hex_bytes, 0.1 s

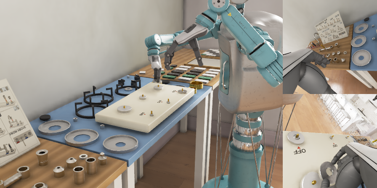R 75 533 1738, 0 100 0, 4 0 -100, 27, tips 16 18 107, 16 76 108, 6 45 63. L 140 286 1130, 0 100 0, 97 0 24, 96, tips 15 12 123, 21 -106 124, 4 -106 125. Base. Camera 628, -1 33 95, 100 2 0

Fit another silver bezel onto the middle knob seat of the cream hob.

84295B7FC800800800E14800800800800800800800800800800800800800800800000800800800800800800800800800800800800
